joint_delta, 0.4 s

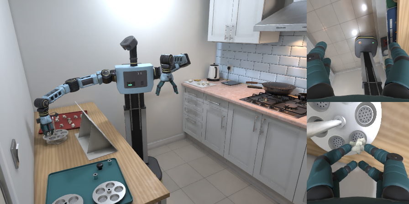R joints 51 79 -57 53 -93 82 118, 396 -663 98, 0 0 -100, 82 57 0, 21, tips 19 -19 131, 19 19 131, -19 8 128, -19 -9 128. L joints 123 32 -106 80 -64 97 -45, 513 162 357, 0 0 -100, 0 -100 0, 112, tips 19 66 131, 19 -66 131, -19 -66 131, -19 66 131. Torso joints 774. Base. Camera 1818 -191 760, -93 18 -33, 20 98 -3

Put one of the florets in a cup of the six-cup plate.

R470475492469510458492499t500499500i500501500m500500501r500499500 L500501500501500500500500 B500500500
